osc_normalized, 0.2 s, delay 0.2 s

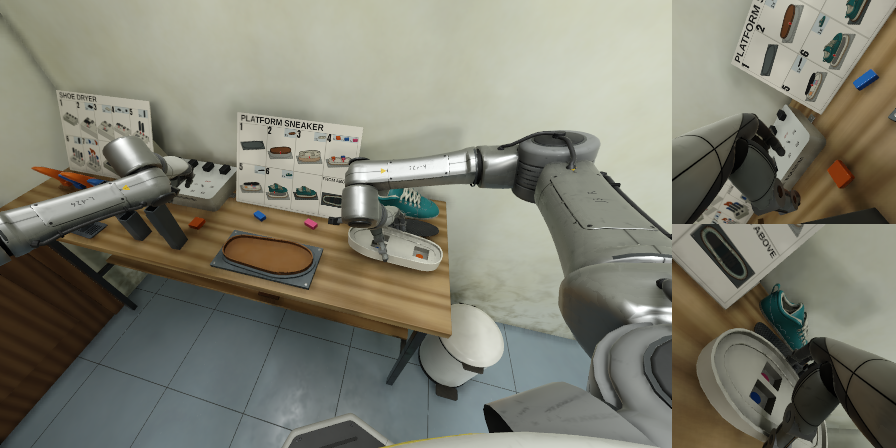R 557 -271 65, -23 -29 -93, 79 -61 0, 102, tips 9 -10 133, 25 111 135, 7 105 135, -11 104 131. L 817 296 142, 22 37 -90, -86 51 0, 35, tips 13 -15 134, 16 -86 135, 7 -47 80, -11 -44 71. Base. Camera 134 -18 632, 67 -16 -73, -23 -97 0

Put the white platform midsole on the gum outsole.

[0.020, 0.103, 0.015, 0.030, 0.016, -0.223, -0.68, 0.000, 0.000, 0.000, 0.000, 0.000, 0.000, -0.005, 0.006, 0.001, 0.000, 0.000, 0.000, 0.000, 0.000, 0.000, 0.000, 0.000, 0.000, 0.32, 0.000, 0.000, 0.000, 0.000, 0.000, 0.000, 0.000, 0.000, 0.000, 0.000, 0.000, 0.000, 0.000, 0.000, 0.000]
